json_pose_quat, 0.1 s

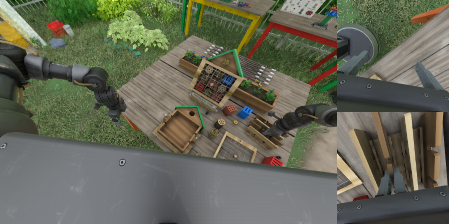R 429 -604 57, 0 0 -100, 74 -68 0, 8. L 390 325 160, 0 0 -100, 100 7 0, 110. Base. Camera 115 8 777, 48 6 -88, 12 -99 0
{"right": {"position": [0.429, -0.604, 0.057], "rotation": [0.001, -0.916, -0.402, -0.002], "gripper": 0.008}, "left": {"position": [0.390, 0.325, 0.160], "rotation": [0.002, 0.683, 0.730, -0.002], "gripper": 0.110}, "base": [0.000, 0.000, 0.000]}

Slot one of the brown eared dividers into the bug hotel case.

{"right": {"position": [0.429, -0.604, 0.079], "gripper": 0.000}}
